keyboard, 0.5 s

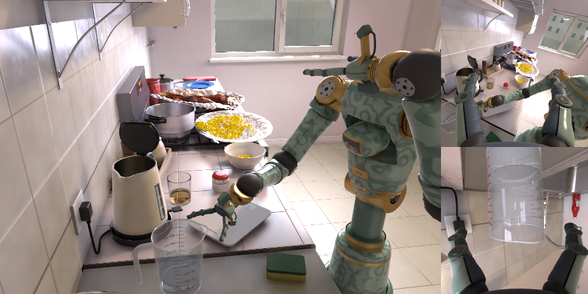R -45 501 678, -69 34 -63, 67 0 -74, 83, tips 0 -61 89, 0 62 89. L 195 97 603, -41 7 91, 89 -16 42, 83, tips 0 50 96, 0 -49 97. Camera 1531, 0 39 92, 100 1 0

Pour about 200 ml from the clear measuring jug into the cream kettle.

R> a13 f13 s12 k2 j2
